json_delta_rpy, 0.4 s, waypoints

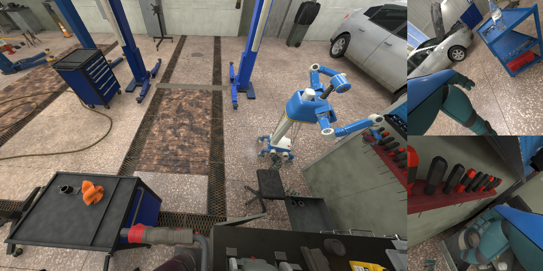R 303 -565 1259, 0 0 -100, 54 -84 0, 45, tips 15 15 124, 20 74 125, 4 75 125. L 395 378 1181, 0 1 -100, -92 -39 0, 96, tips 15 12 123, 21 -106 124, 4 -106 125. Base. Camera -983 -1619 2273, -14 59 -80, 97 24 1

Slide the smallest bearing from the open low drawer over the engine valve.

{"right": {"position": {"x": -1.5, "y": 5.4, "z": 3.8}, "rotation": {"roll": -0.4, "pitch": -0.1, "yaw": 0.1}, "grip": 0.31, "thumb": {"thumb_x": 2.2, "thumb_y": 24.5, "thumb_z": -5.1}, "index": {"index_x": -0.7, "index_y": -17.0, "index_z": -3.9}, "middle": {"middle_x": 0.8, "middle_y": -8.1, "middle_z": -2.1}}, "left": {"position": {"x": -1.5, "y": 4.8, "z": -0.7}, "rotation": {"roll": 0.0, "pitch": -0.1, "yaw": 0.1}}, "base": {"forward": -30.2, "left": 69.7, "turn_left": 0.0}}
